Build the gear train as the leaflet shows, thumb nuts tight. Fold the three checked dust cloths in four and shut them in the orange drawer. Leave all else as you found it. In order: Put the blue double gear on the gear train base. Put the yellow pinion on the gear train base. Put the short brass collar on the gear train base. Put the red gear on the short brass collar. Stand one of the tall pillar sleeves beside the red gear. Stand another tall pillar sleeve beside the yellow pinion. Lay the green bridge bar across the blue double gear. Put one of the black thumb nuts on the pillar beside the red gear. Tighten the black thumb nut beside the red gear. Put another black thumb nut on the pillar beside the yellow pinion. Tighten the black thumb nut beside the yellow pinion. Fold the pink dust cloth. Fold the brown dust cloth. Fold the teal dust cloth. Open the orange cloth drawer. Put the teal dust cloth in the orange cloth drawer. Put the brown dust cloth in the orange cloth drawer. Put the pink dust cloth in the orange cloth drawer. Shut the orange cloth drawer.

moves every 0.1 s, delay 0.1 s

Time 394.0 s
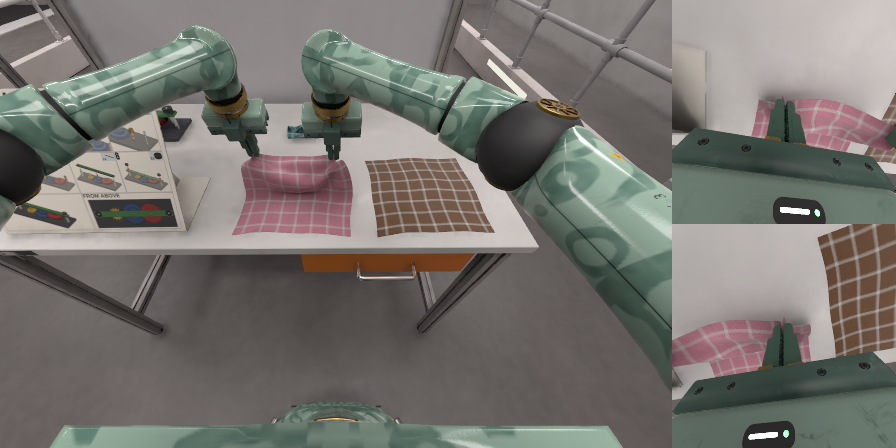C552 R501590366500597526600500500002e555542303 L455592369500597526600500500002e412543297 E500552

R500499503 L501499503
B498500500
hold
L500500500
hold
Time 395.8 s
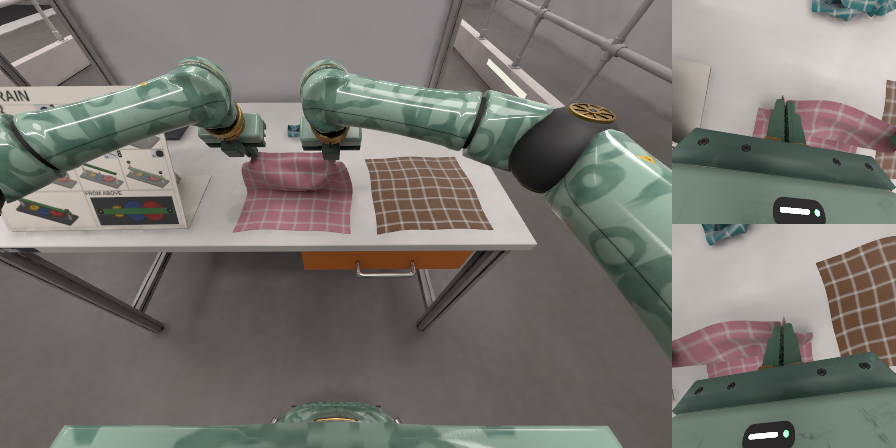C552 R501589364500581559600500500002e569544304 L455592367500581558600500500002e398549288 E500552

R500505489517500500500 L499504489517500500500
R499507487516500500500 L499506488516500500500
R499507487516500500500 L498507488516500500500
R498507487516500500500 L499507487517500500500
R498505487515500500500 L499506488516500500500
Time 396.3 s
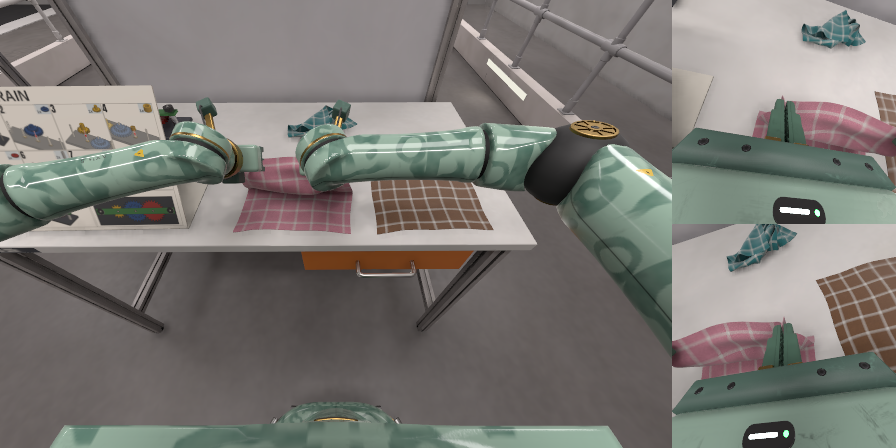C552 R501592358500560580600500500002e572550303 L454595361500560580600500500002e391557281 E500552

R499503491510500500500e499506499 L500504492510500500500
L500501497
hold
hold
hold
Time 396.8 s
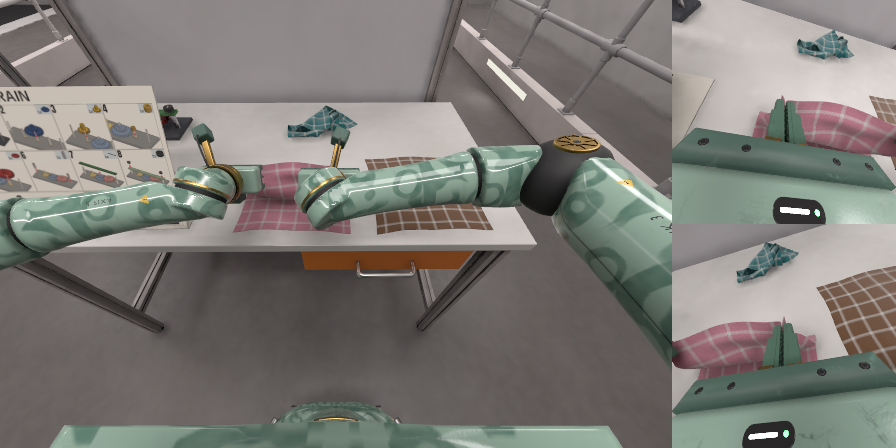C552 R501593356500550587600500500002e571552303 L454596358501550587600500499002e390560279 E500552

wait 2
R500497500506500500500 L499497500507499500500
R500494501513500500500 L499494501513499500500
R500492500516499499500 L499492501516500500500e499509495
R499492500516499499500 L500492501516500500500e499509496
R499492500516500500500 L500492500517500500500e500511495
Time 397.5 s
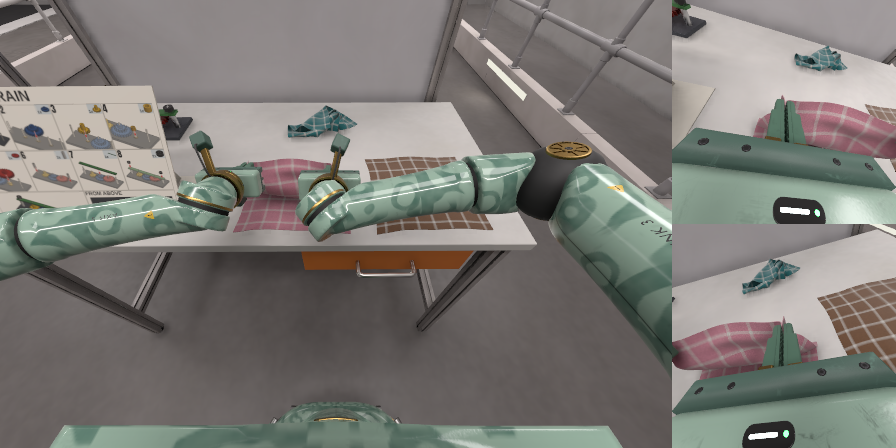C552 R501591356500535594600500500002e571555302 L454594359500534594600500500002e390564277 E500552

R500493499516500500500 L499493499516499500500
R500498493511500500500 L499499493511499500500
R499505487506500500500 L500506487506500500500
R499508484503500500500e498512497 L500508485503500500500
R499510484503500500500e498511497 L499509484502500500500
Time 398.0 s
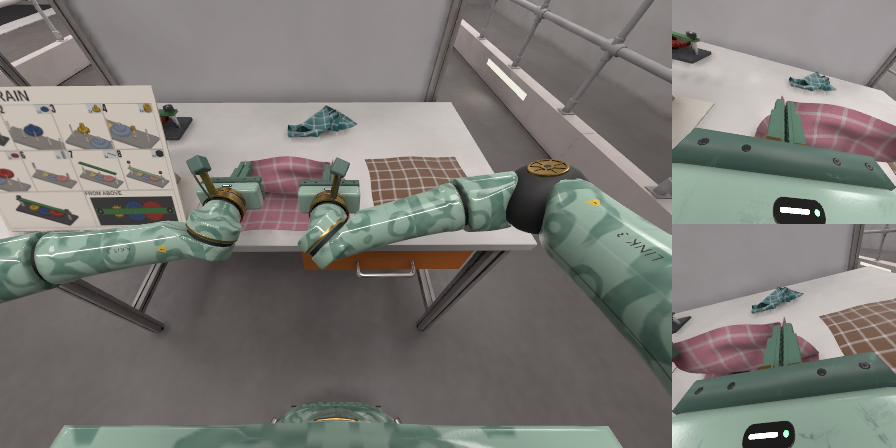C552 R500591353500516599600500500002e569561301 L454594355500515599600500500002e389569273 E500552

R499513484503500500500 L499512484503500500500
R499515484503500500500 L498515485504500500500
R499516484504500500500e498523491 L499517485504500500500
R499515486504500500500e500525490 L499516485503500500500
R499509491e500518492 L500509490502500500500
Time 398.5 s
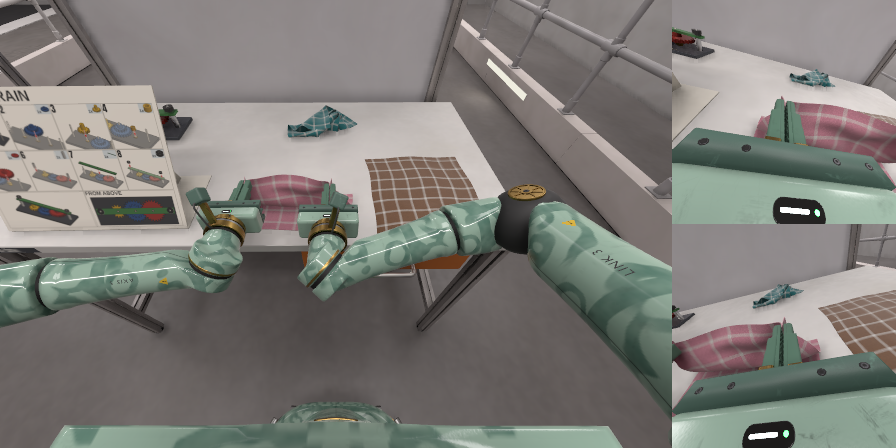C552 R500598345500510599600500500002e568572297 L454601347500510600600500500002e389575269 E500552

R500503496
L500500500
hold
hold
hold
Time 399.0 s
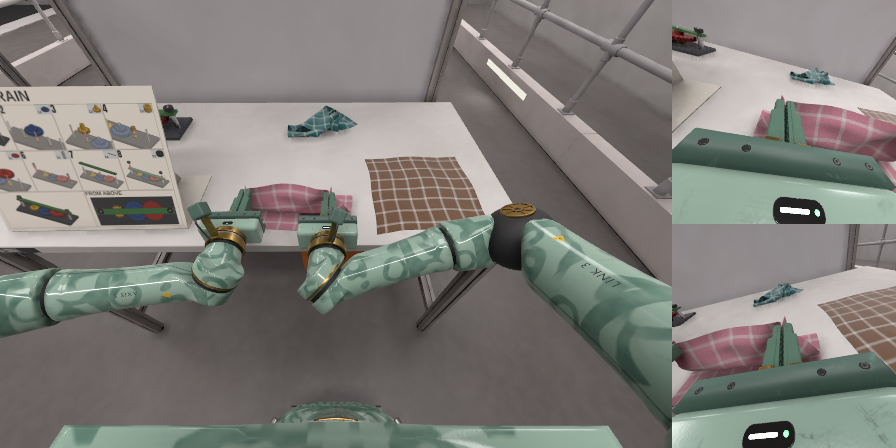C552 R500600344500509600600500500002e569574296 L454603346500509600600500500002e389576268 E500552

hold
R501495509497500500500 L500495508497500501500
R502491518494500500500 L500490517494500501500e501487511
R502489522492500500500 L500488521492500500500e501484513
R502490521491500500500 L500489520491500500500e501485512
R501489523493500500500 L500488522493500500500e503486512
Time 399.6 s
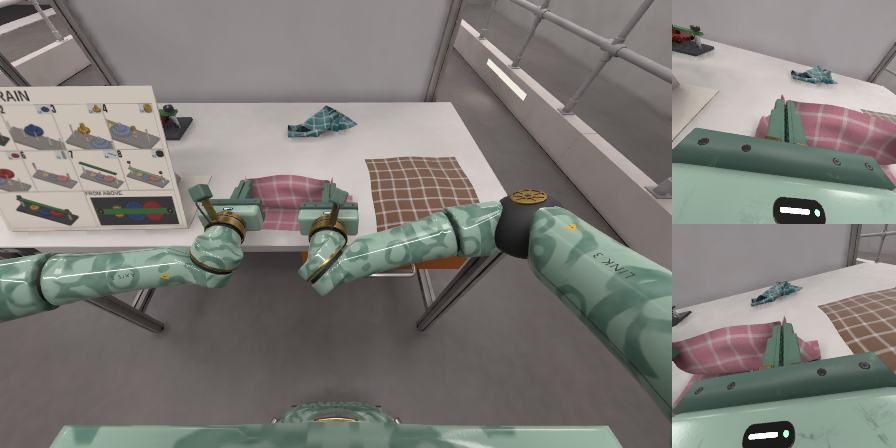C552 R500596351500517598600500500002e570566299 L453599353500517599600500500002e389570273 E500552

R501488525495500500500 L500487524495500500500
R501487526496500500500 L500487526496500500500
R501488526497500500500e499479506 L501488525496500500500
R501491523498500500500 L501491523
R501495521 L500494520
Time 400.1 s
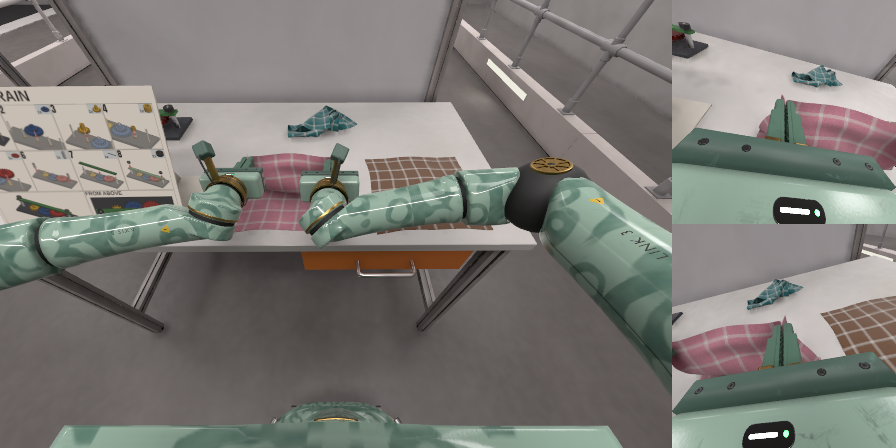C552 R501590364500525597600500500002e569556302 L453593366500525597600501500002e392565279 E500552

R501497519 L500496519e507494509
R501497518 L500497518e507494508
R501497511 L500497511e505496505
L500499503
R500500499
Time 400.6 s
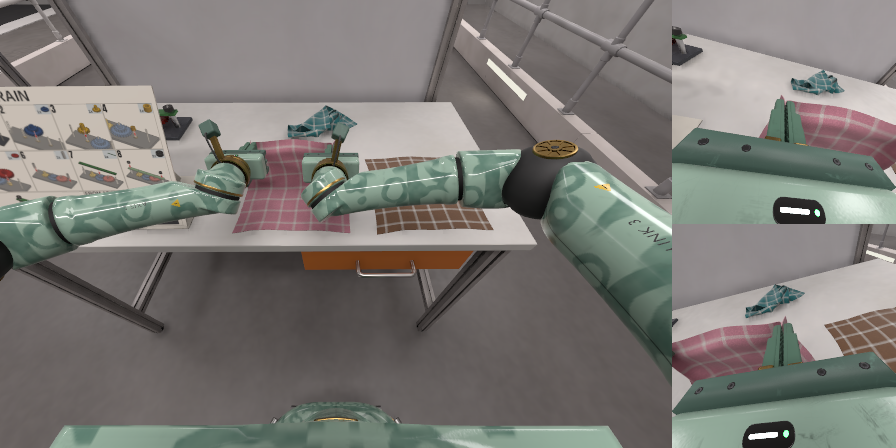C552 R501589372500526597600500500002e568553303 L453592374500526597600501500002e395563282 E500552

hold
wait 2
R500499499
hold
R500500498 L500500499
R500506493498500500500 L500506494498500499500
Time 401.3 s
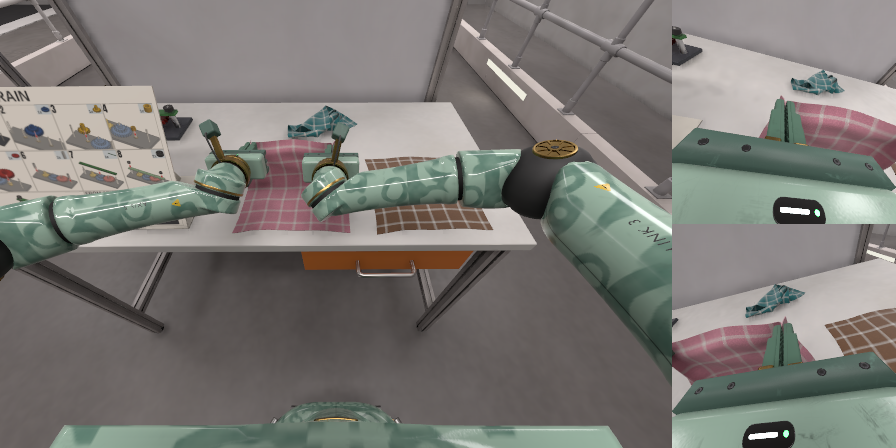C552 R501589372500526597600500500002e568554303 L453592374500526597600501500002e395563282 E500552

R500512488497500500500 L500513488497500499500
R499515485497500500500 L499517485497500499500
R499516484496500500500 L499517484497500500500
R499517483e501508498 L500517483496500500500
R500517481497500500500e501509498 L500518481497500500500
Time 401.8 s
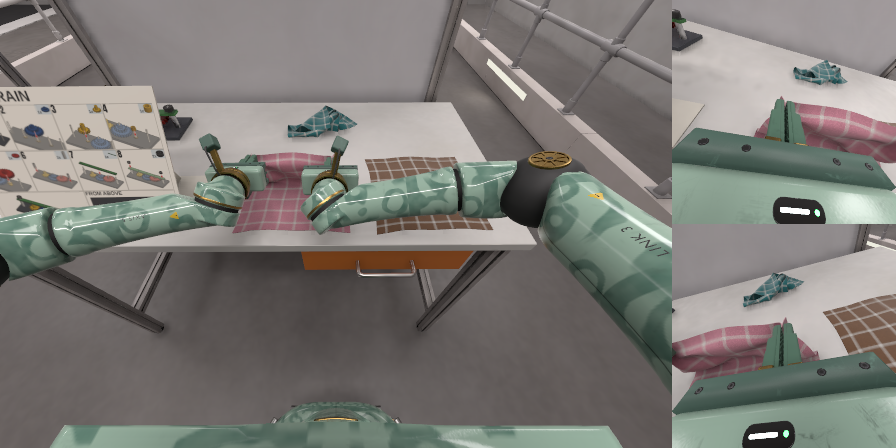C552 R501597366500531595600500500002e569558302 L453599368500531595600500500002e393566279 E500552

R499519479e501512497 L499519480498500500500
R499518479498500500500e501513496 L499518480498500500500
R499516480e500514496 L500516481499500500500
R500514482501500500500e500514496 L500514481501500500500
R500513482502500500500e499515495 L499513482503500500500
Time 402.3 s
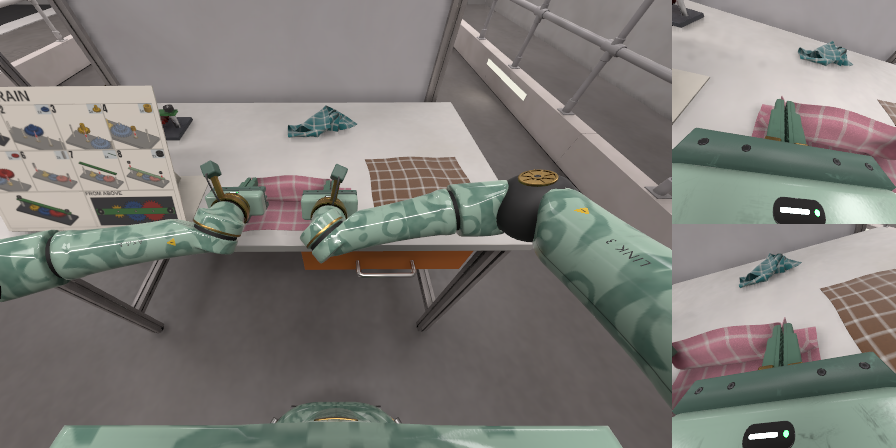C552 R500606356500534594600500500002e569565300 L453609358500534594600500500002e391571274 E500552

R499511484503500500500e498514495 L499512484
R499507489 L500507489502500500500
hold
hold
hold
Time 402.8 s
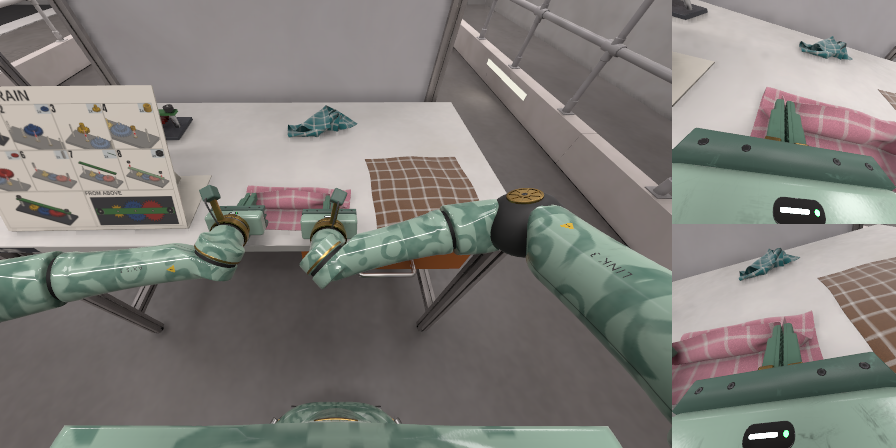C552 R500610350500531595600500500002e568569298 L453612352501531595600500500002e390573272 E500552

hold
hold
R500501494505500500500 L499501495505499500500
R499501488510500500500 L499502490509499500500e501509494
R499502485512500500500 L499502486512500501500e501511492
R499502485512499500500e498521489 L499502486512500501500e501512492
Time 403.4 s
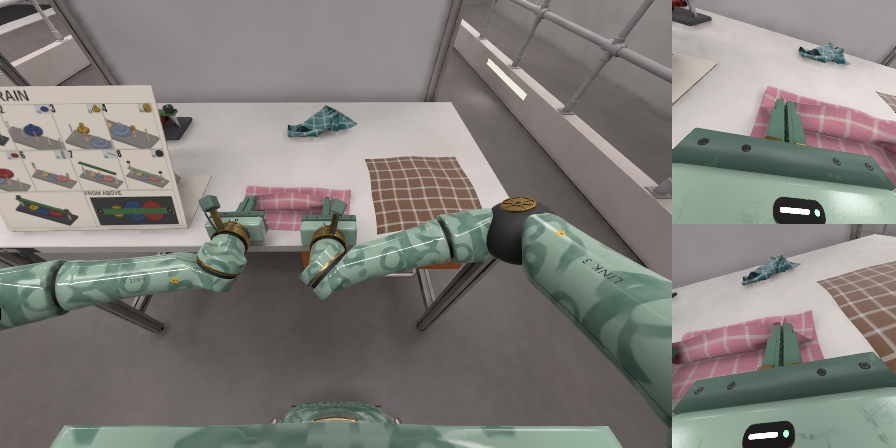C552 R500610347500521598600500500002e568573296 L453613349500521598600500500002e390576270 E500552

R499503484513500500500e499526486 L499504485512499500500e502514491
R500503484513500500500e498525485 L499503485513499500500
R499503482512500500500e498524485 L499503484513500500500
R499503483511500500500e498522485 L499504484512500500500
R499502489508500500500e499515489 L500503490507500500500
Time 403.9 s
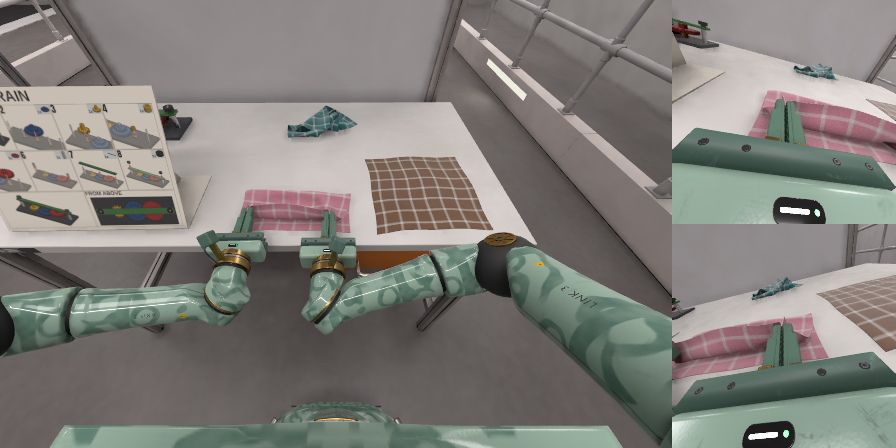C552 R500612339500500600600500500002e567586289 L452615341500499600600500500002e391583265 E500552

hold
hold
hold
L500499499
hold
hold
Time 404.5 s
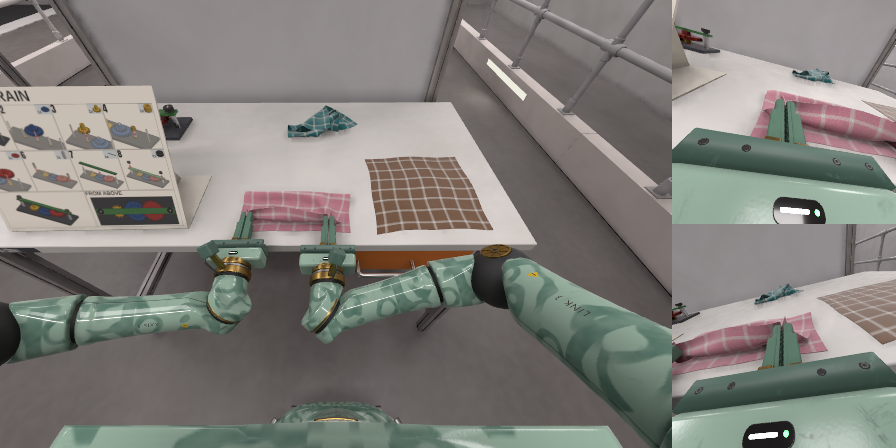C552 R499612338500496600600500500002e566588288 L452615340500497600600500500002e392584264 E500552

R500500499
L500500499501500500500
R502500498502500500500 L499499498503500500500
R504500497505500500500e503506495 L497499497505500500500
R504500496506500500500e504509493 L496499496506500500500
R504499496506500500500e504508493 L496500496506500500500
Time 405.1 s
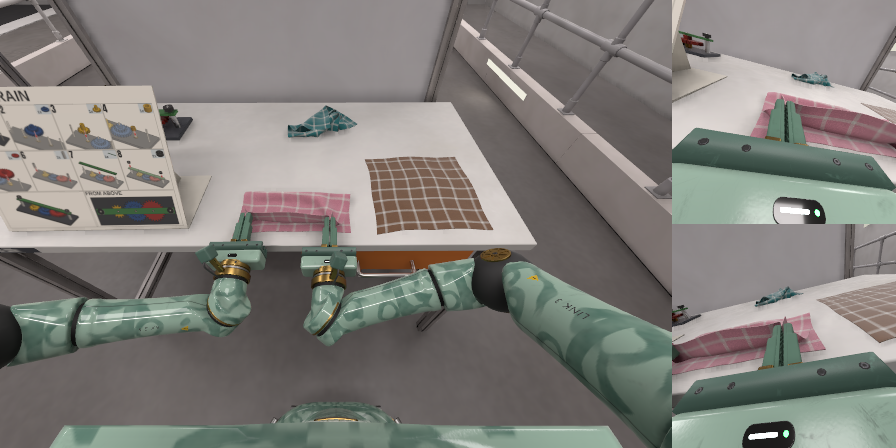C552 R500613337500491600600500500002e567590286 L452615339500491600600500500002e392585263 E500552

L497500497504500500500
L497499499502499501500
L497500500
hold
hold
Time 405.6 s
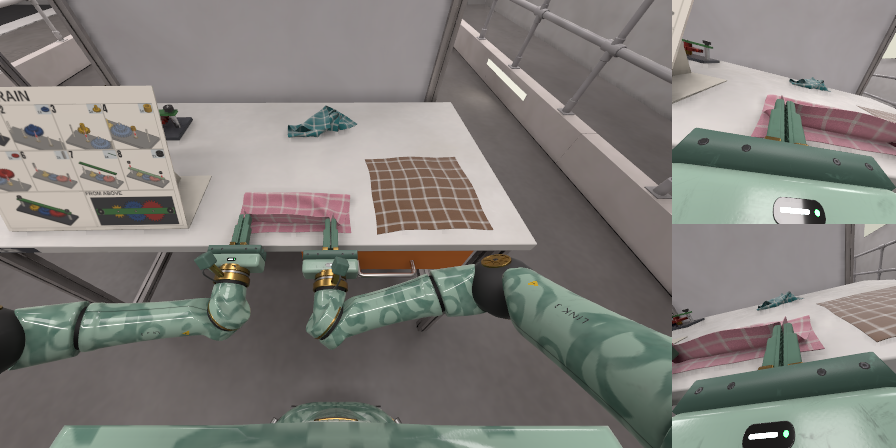C552 R501613336499488599600500501002e568591285 L452615338501487599600500499002e392585263 E500552

hold
R502499500500501500540 L497500500500499500540
R502499500500501500540 L497500500500499500540
R502499500500501500537 L498500500500499500537
hold
hold
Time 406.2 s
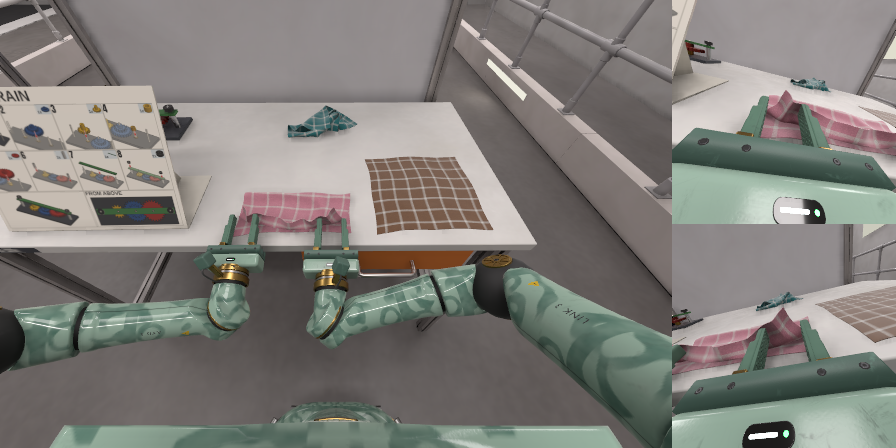C552 R501612336500488599600500500045e568591285 L451615338500487599600500500044e392585263 E500552

R500500499
R500499494 L500498494
R500497484 L500496484
R500491472 L500492472
R500484463e508517484 L500485463
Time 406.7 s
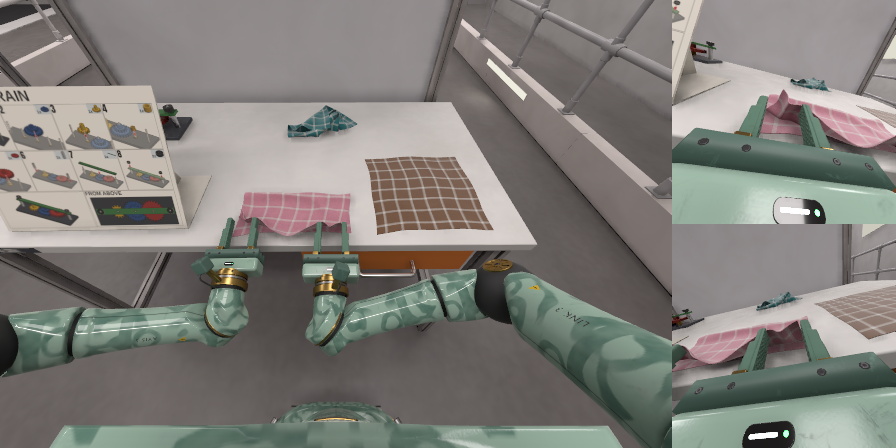C552 R501611330500489599600500500045e569593283 L451614332500488599600500500045e390586260 E500552

R501484469 L499484469500500501500
R501491484 L500491484
L500497497
hold
hold
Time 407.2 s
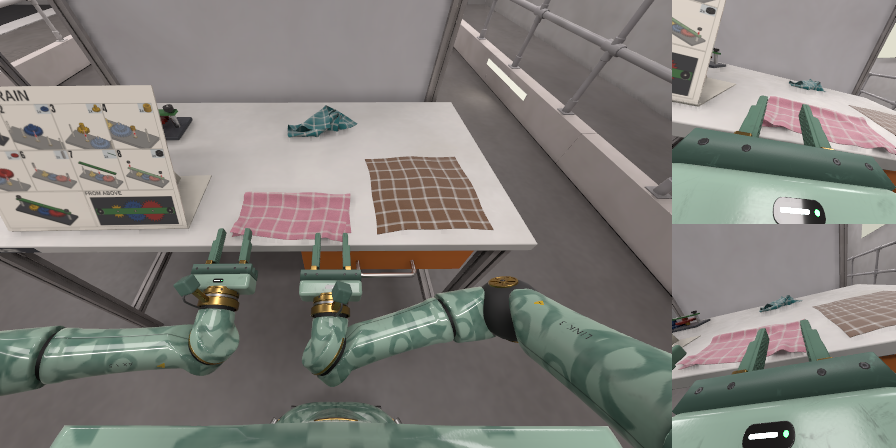C552 R501607322500488599600500500045e571597279 L451610324500488599600500500045e387585256 E500552

hold
hold
R500493503493500500495 L500494502492500500495e495490504
R500487505485501500500 L500487504485500500500e490482505
R500484506481501500500 L501483505481500500500e488478505
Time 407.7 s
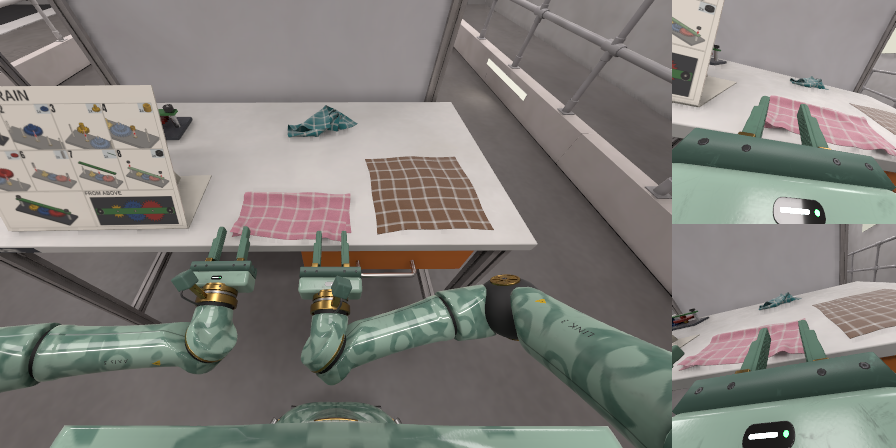C552 R501604323500498600600500500040e572596280 L451607325500498600600500500040e385581257 E500552

R500484505481500500500 L501484505481500500500e490480505
R500484505481500500500 L501483505481500499500e491480507
R500484505481500500500 L501483505481500499500
R500483505481500500500 L500483504480500500500
R501484505481500500500 L501485503481501501500
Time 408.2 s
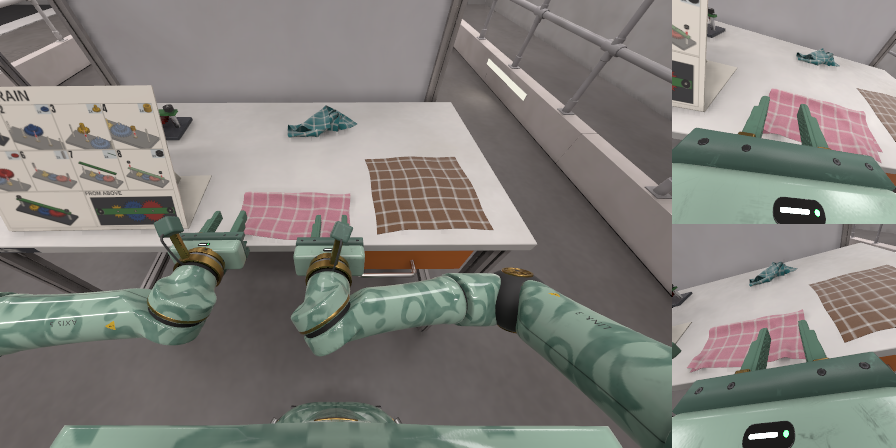C552 R501596326500533595600499500040e572595281 L451599328500532595600500500040e381571261 E500552

R506490508484497496500e501496504 L505490506483504504500
R512496512487493492500e514486511 L510495510486508508500
R516498515489491491500 L512498513488509509500
R516499515489491491500 L513498512489510509500
R516499514488491491500 L512498512489510510500
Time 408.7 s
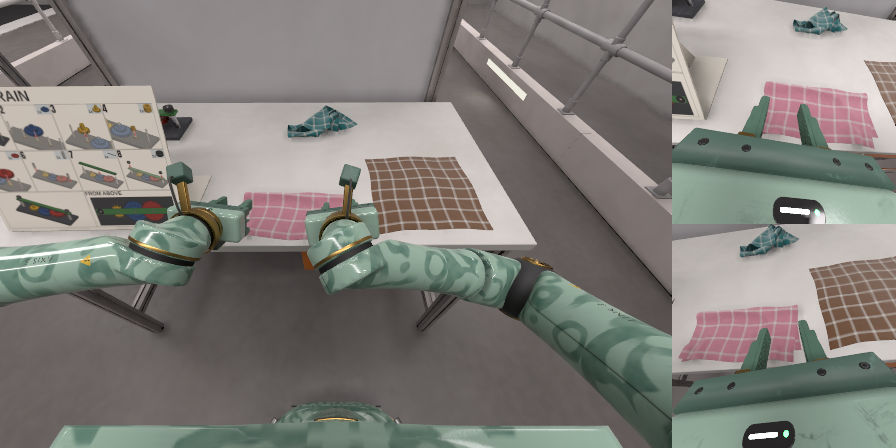C552 R507593332495555583598488513040e577589285 L455596333505555583598511487040e383564268 E500552

R516498514488490490500 L511498512488510510500
R517498514488490490500 L511498512488509509500
R517498514489491491500 L511497511488509509500
R516498514489491491500 L511497511489510510500
R516498514488491490500 L511497511489510510500
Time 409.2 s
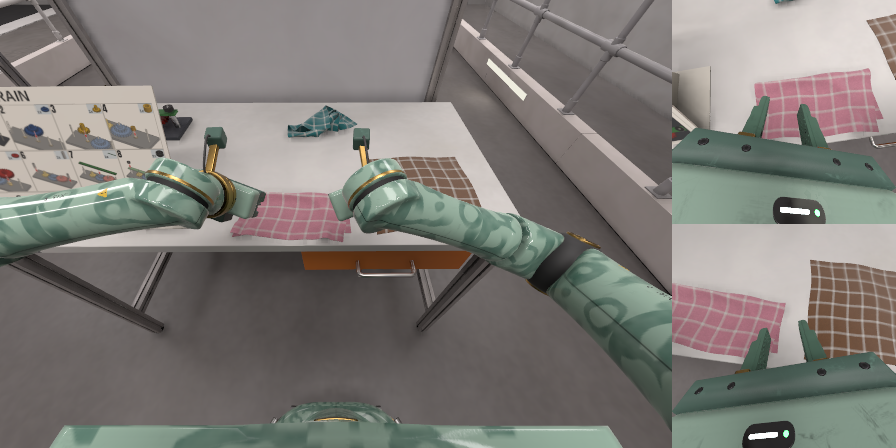C552 R515592339493572569591476534040e586579290 L461595340507572569591524466040e389557278 E500552

R517498513488490490500 L511497511489510509500e515484519
R517498513488490491500 L510497511488510509500
R517497513488491491500 L510497511488510510500
R517498513489491490500 L510497510489510510500
R517497513489491490500 L510497510489509509500
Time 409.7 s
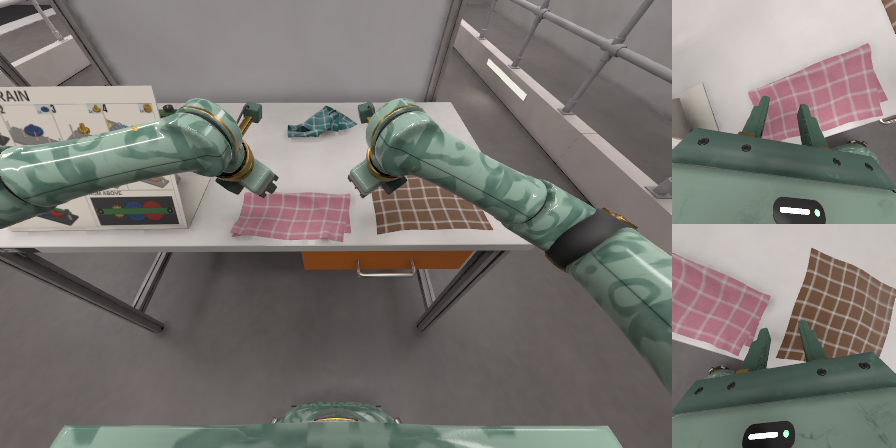C552 R524592347496586552578470555040e589570293 L466594346504586551578530445040e398550288 E500552

R516497512489490491500 L510497510489510509500
R512502511490488493500 L508501510490512507500
R508508510491486496500 L505506509492514505500
R505510509491486497500 L503509508493515503500
R505509508492485497500 L504509507492515503500
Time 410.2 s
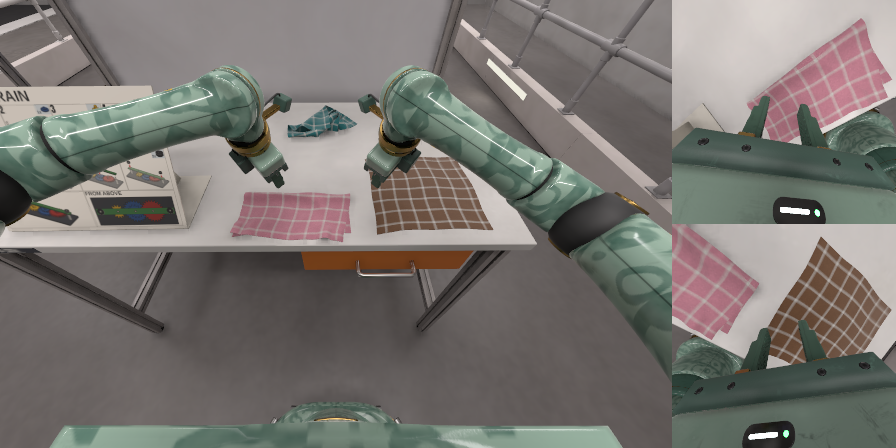C552 R529594353497594535560474576040e588567295 L469596351503594535560527424040e407549294 E500552

R505509508492485497500 L504510507492515503500
R506509508492485497500 L504510508492515503500
R506509509492485497500 L503510508493515503500
R506509509492485496500 L503509508493515503500
R506510508492485496500 L503509507493515503500
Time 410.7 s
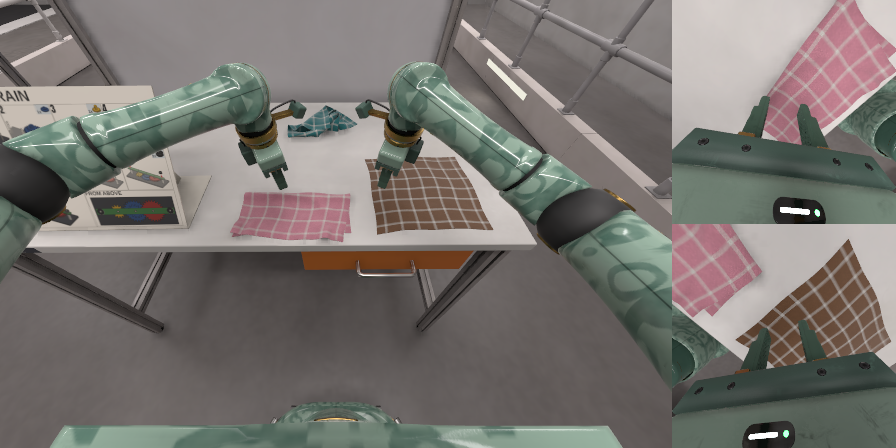C552 R532599358495598519535484592040e584566297 L471601356505598520535517408040e414551297 E500552

R506509508492485497500 L503509507492515503500
R506509508493485497500 L503509508492515504500
R507508509493485497500 L503509508493515504500
R507509509492485497500 L503509508493515503500
R505508508493486497500 L502508507493514503500
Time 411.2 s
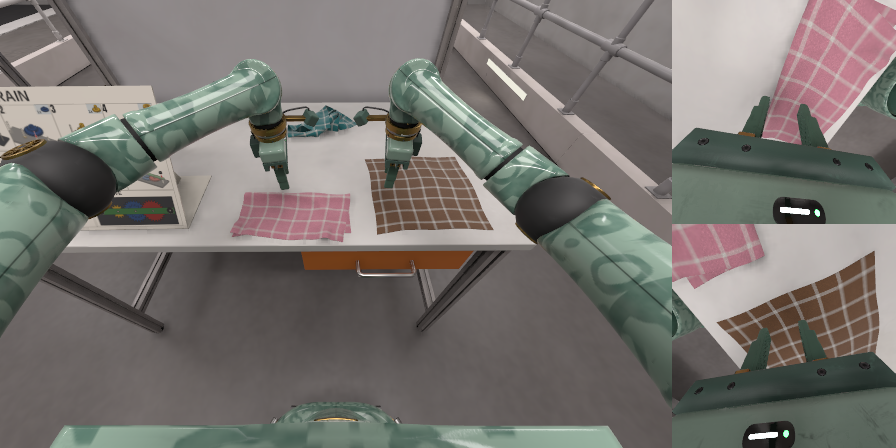C552 R536604362498600504508497600040e575563300 L473606360502600504508504400040e427552301 E500552

R503504504496492497500 L502505504496509502500
R502501501499497499500 L501501501
hold
hold
hold
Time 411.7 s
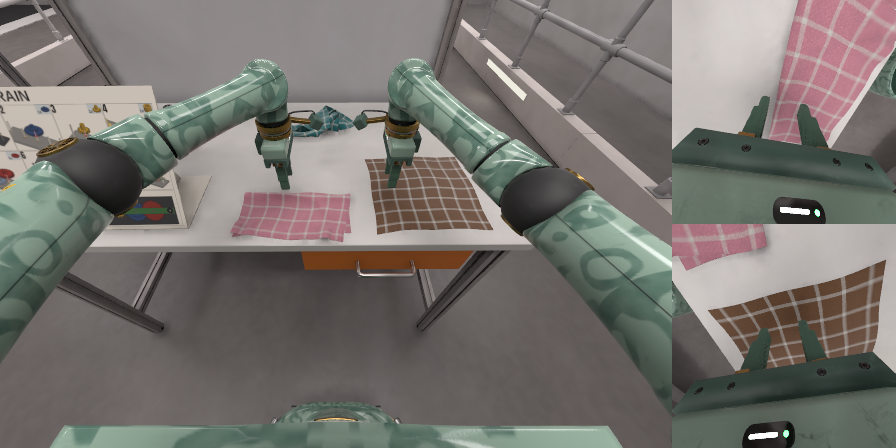C552 R536605364499600500500500600040e571561301 L473608361500600500500500400040e431552302 E500552

B501498500
B504494500
B506490500
R501500500 B509486499
B511482499
B514479500
